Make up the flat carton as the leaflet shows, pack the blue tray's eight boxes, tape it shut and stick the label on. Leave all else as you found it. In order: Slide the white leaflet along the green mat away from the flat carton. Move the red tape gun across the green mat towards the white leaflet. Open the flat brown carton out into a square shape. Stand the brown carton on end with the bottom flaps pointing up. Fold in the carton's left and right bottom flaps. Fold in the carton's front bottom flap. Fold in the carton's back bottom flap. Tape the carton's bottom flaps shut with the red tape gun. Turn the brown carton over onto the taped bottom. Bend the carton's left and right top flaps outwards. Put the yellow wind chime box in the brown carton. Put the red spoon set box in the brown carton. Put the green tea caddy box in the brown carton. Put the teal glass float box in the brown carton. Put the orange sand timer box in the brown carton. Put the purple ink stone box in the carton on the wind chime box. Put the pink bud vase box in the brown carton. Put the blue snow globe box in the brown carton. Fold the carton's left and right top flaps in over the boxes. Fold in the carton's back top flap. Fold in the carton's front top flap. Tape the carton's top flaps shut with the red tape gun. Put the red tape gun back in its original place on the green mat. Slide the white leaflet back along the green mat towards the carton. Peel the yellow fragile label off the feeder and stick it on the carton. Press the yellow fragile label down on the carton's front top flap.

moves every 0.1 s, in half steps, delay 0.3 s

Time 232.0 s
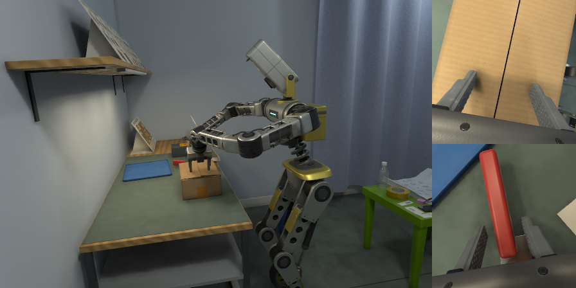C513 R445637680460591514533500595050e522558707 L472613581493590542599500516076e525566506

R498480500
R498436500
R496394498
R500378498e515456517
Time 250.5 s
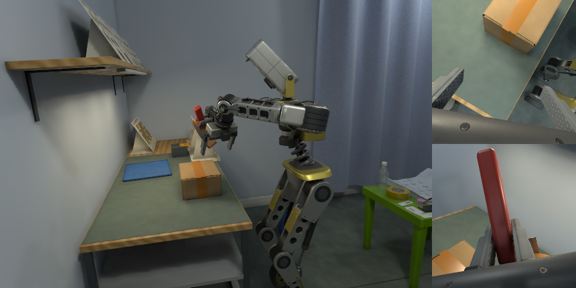C513 R474556603425521437436450559022e524545709 L494575524476587544588500548110e572539470

R519510551520484471500
R519510551524482472500
R521512553526482474500
R526514562532480468500
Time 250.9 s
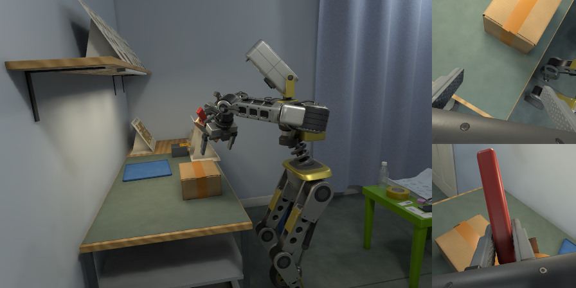C513 R478558613441544433420461545022e537542717 L494575524476587544588500548110e572539470

R535518584541474457500
R543518604547466449500
R547518611551464445500
R542512592543470455500
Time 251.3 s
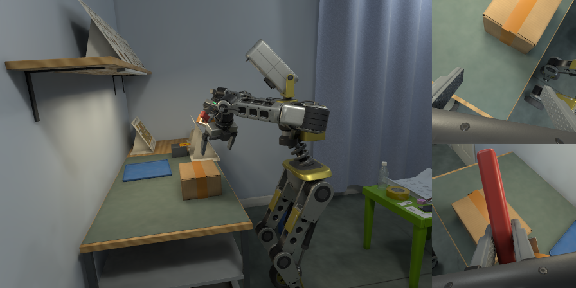C513 R483561627464570438407474525022e542542719 L494575524476587544588500548110e572539470

R523504549525482476500
R507502516
hold
hold
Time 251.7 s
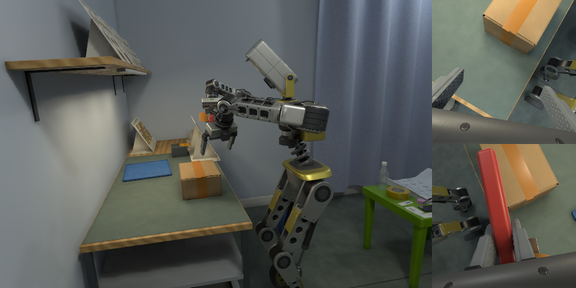C513 R491563645498589455400499502022e539540718 L494575524476587544588500548110e572539470

R500500502504500500500
E499500
E485498
E456496
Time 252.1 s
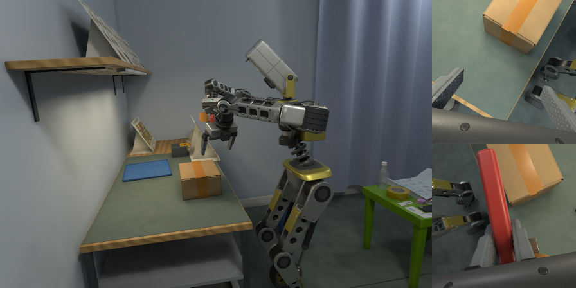C513 R491564645499590456400500501022e539540718 L494575524476587544588500548110e572539470

E421493
E392490
E378488
E381489
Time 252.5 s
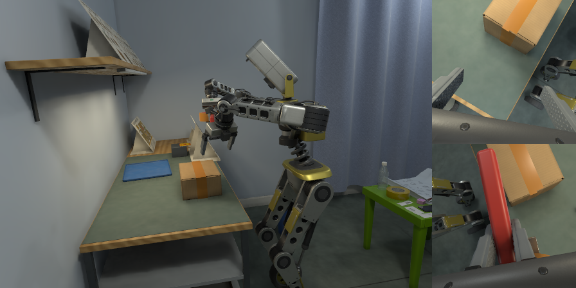C513 R491564645499590456400500501022e539540717 L494575524476587544588500548110e572539470

E403491
E437494
hold
hold
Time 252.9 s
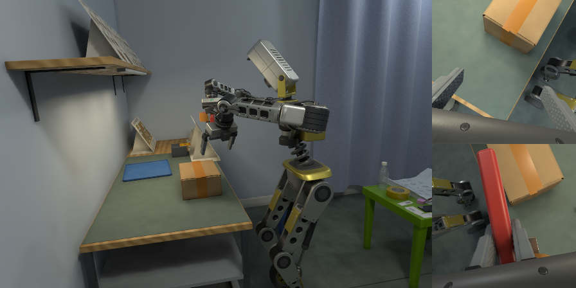C513 R491564645499590456400500501022e539540717 L494575524476587544588500548110e572539470

hold
hold
hold
hold
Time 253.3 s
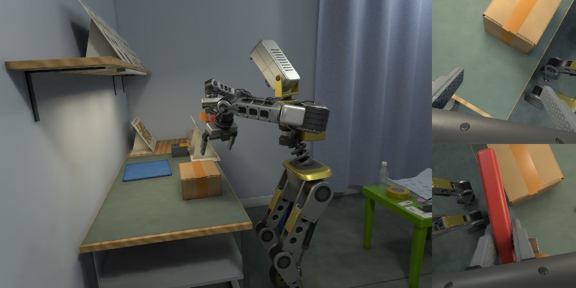C513 R491564645499590456400500501022e539540717 L494575524476587544588500548110e572539470

B500500501
B501500510
B504500527
R500498497 L500500497 B507500544
B508500555
L500500497 B508501556
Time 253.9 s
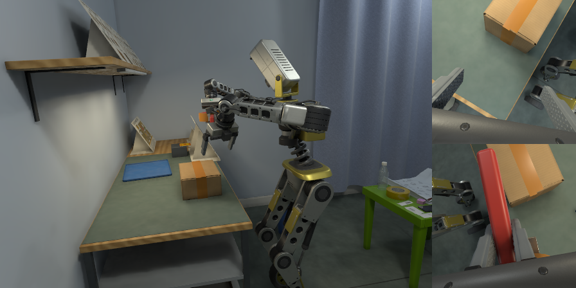C513 R489564642501590456400500498022e534540716 L496574521474587543586500551110e575539469

R500496500503500500500 B507501547
B504500529
R500498503 B501500512
R503498508 L501500504 B500500507
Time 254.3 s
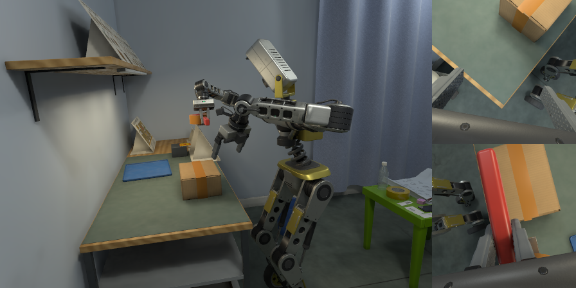C513 R480564624508590457402500482022e513539704 L506574505468587539577500564110e593539467

B500500514
B500500526
R499498498 L501500497 B500500536
B500500545
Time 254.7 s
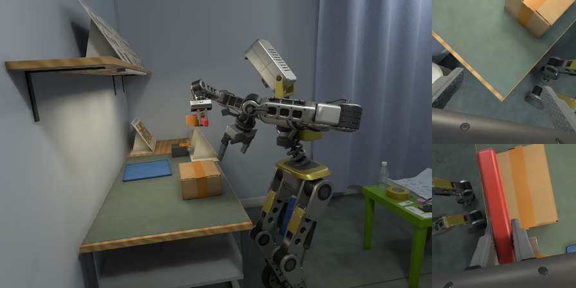C513 R479564620510590457402500478022e509539701 L509575502467587537575500567110e597539467

R499498498 L502498499 B500500553
L502500499 B500500561
B500500567
L502500499 B500500572
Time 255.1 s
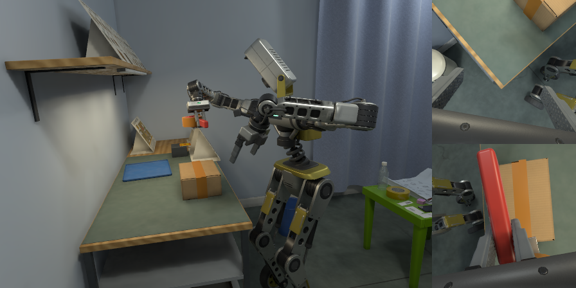C513 R476564606515590459406500466022e496539690 L522574493462587533565500576110e614539470

B501500577
R502498499 B501500580
B500500582
B500500583
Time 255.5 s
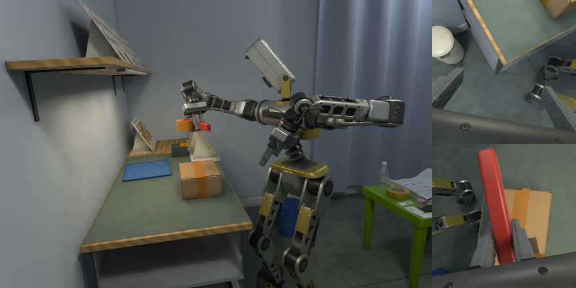C513 R477564582523590463415500447022e479539668 L545574481456587524548500588110e640539478

R500496502 B500500583
B500500581
B500500578
B500500574
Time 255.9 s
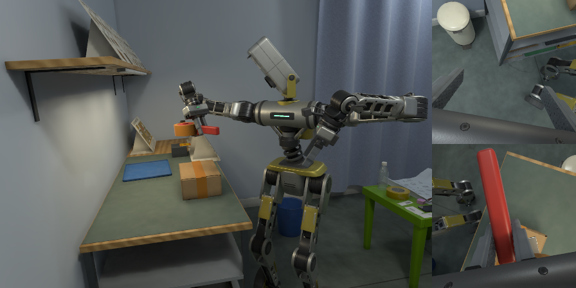C513 R484564555532590470431500428022e465539639 L575574474452587513525500597110e668539494

B500500569
B500500563
B500500556
B500500549
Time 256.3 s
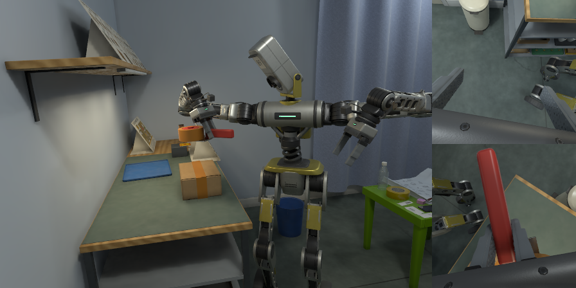C513 R496564533538590478448500414022e458539611 L602575474450587502503500600110e688539514

B500500540
R497498501 B500500531
R497498503 L498500499 B500500521
B500500511
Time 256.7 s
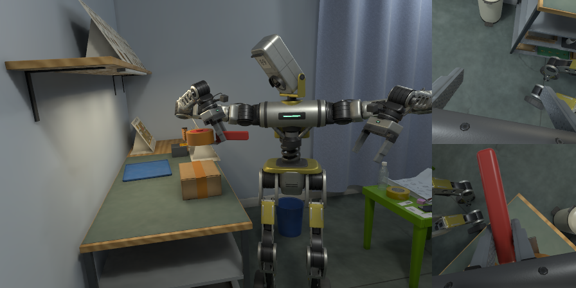C513 R507564520540590483462500408022e458539592 L620575478450587494488500599110e700539530

L497500501
hold
hold
hold
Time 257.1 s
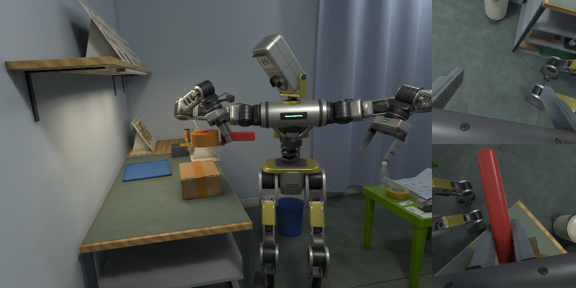C513 R509564517541590485465500406022e458539587 L625575479451587492484500599110e702539534

hold
R469516517511536505500
R436534536522572505500
R419542545524586504500
R420542544526586505500
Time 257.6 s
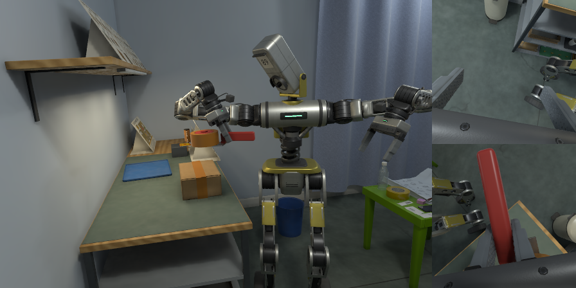C513 R509564517541590485463501407022e458540589 L625575479451587492484500599110e702539534

R422542543528586506500
R424542545527586508500
R423540547527586508500
R423540547528586506500
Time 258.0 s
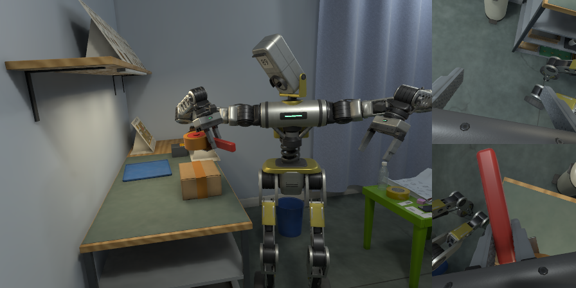C513 R492573526527594480415513448022e457548603 L625574479451587492485500599110e702539534

R423542547527586503500
R424542550527586503500
R426540550528588506500e508516521
R427538551528588506500e504512515
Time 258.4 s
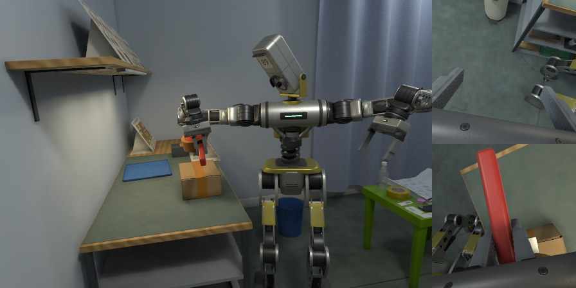C513 R476583536512598486402514512022e458553612 L625575479451587492484500599110e702539534

R428536549527586503500e504508511
R427538553527586503500e503502512
R419538554519584511500e506506516
R412540557515584520500e508512521
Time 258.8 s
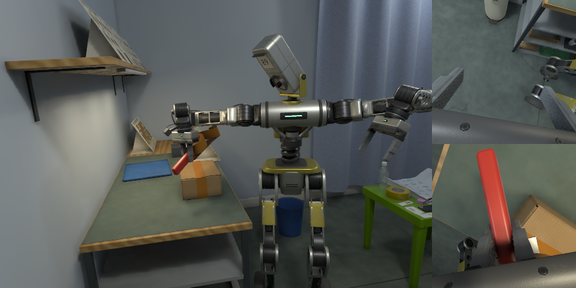C513 R460592546504600500429503571022e460556616 L625575479451587492484500599110e702539534

R407540562511584525500e508508521
R407540564511582525500e507504518
R408540565511582525500
R409538563510582526500
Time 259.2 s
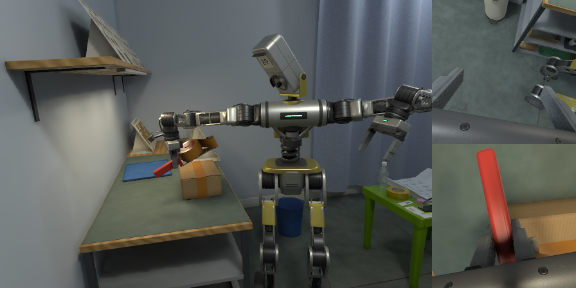C513 R442601557497599512485488598022e461557621 L625575479451587492484500599110e702539534

R409538563510582526500
R409538563508582526500
R411538564508580526500
R414536563509580524500
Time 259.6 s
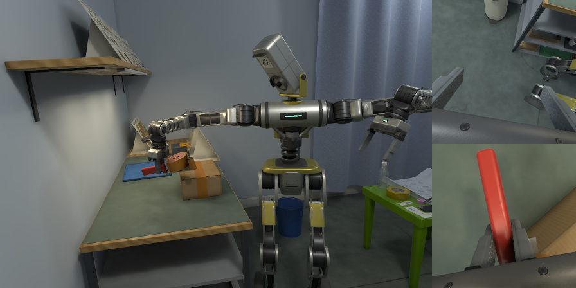C513 R422610571489596524547484587022e462557621 L625574479451587492484500599110e702539534

R421534555507572523500
R429530548506564520500
R445522537504550517500
R469508515500526511500
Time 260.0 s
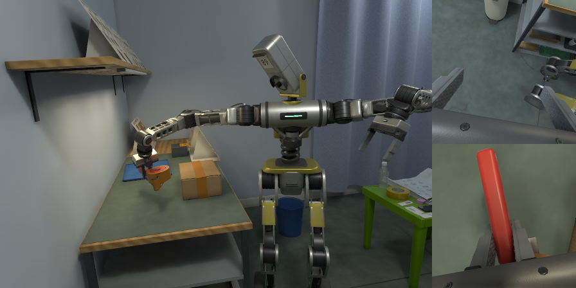C513 R403618585490592539590492542022e459554612 L625574479451587492484500599110e702539534

R491500500
hold
R502498496496500498500
R500498496497500497500
